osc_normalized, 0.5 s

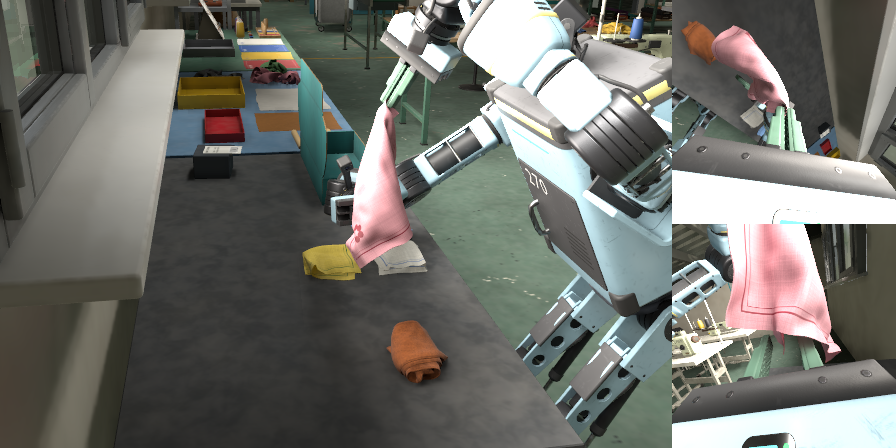R 510 179 249, -16 97 19, 99 17 0, 34. L 509 186 463, 35 -36 -87, 64 -58 50, 3. Base. Camera 792 1245 710, -17 -90 -40, -98 18 2

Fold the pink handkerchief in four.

[0.000, -0.005, 0.019, 0.000, 0.000, 0.000, 0.51, 0.000, 0.000, 0.000, 0.000, 0.000, 0.000, 1.00, 0.000, 0.000, 0.000]
